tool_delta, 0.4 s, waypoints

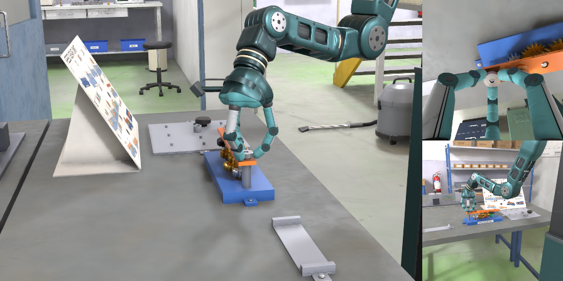R 59 333 1073, -1 100 0, 59 1 81, 22, tips 0 -20 151, 16 9 151, -17 10 151. Camera 429, -1 28 96, 100 2 0

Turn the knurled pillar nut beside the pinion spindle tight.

R500499499500500491487i500500500m500500500
